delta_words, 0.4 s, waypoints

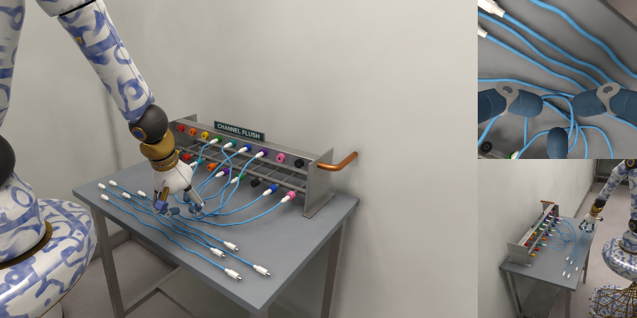R -129 428 666, 18 94 28, -82 -2 57, 28, tips 0 -22 132, 19 11 132, -19 11 133. Base. Camera 511, 0 41 91, 100 0 0

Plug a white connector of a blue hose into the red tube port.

R left 78 down 4 away 59 tipnear 5 ccw 26 tipright 2 close 1t500500500i500500500m499500499 B500500500
